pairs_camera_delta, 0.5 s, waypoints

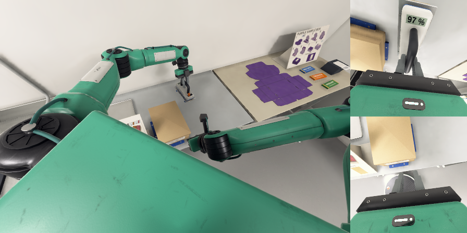R 92 105 559, -18 8 98, 93 -31 19, 26. L 75 -216 813, 19 76 62, 88 -42 24, 18. Base. Camera 745, 0 -52 -85

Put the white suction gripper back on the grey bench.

R: position x=-1 y=+0 z=-1 rotation rx=-0.2 ry=-0.4 rz=-0.5 | L: position x=+2 y=+26 z=+53 rotation rx=+0.4 ry=-0.1 rz=-0.2 grip=-18 | base forward=+1 left=+0 turn_left=+0.0
